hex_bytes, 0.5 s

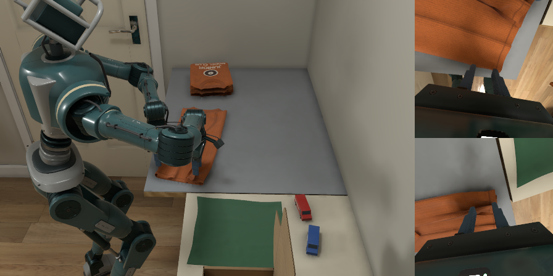R -53 947 1060, 0 100 0, -19 0 -98, 36. L -187 944 1106, 0 100 0, -16 0 -99, 36. Base. Camera 1799, -1 61 79, 100 2 0

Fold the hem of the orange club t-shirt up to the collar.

7E88218467FF80183AAC48A590386B7E7808899ABC800800800
